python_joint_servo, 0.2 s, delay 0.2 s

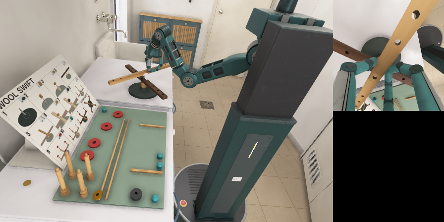R joints -68 49 96 -21 -109 -161, 313 465 137, 0 0 -100, -82 -57 0, 19, tips 0 -37 152, 7 4 143, -7 4 144. Torso joints 589. Base. Camera -745 466 621, 81 -9 -58, -3 -99 12
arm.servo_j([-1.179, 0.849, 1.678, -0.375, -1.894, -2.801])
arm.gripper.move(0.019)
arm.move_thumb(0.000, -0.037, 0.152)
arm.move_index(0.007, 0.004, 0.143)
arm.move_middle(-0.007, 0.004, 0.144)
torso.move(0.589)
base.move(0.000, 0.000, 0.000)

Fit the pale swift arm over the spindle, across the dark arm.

arm.servo_j([-1.161, 0.784, 1.801, -0.330, -1.861, -2.750])
arm.gripper.move(0.004)
arm.move_thumb(0.000, 0.002, 0.134)
arm.move_index(-0.010, -0.006, 0.130)
arm.move_middle(0.010, -0.005, 0.130)
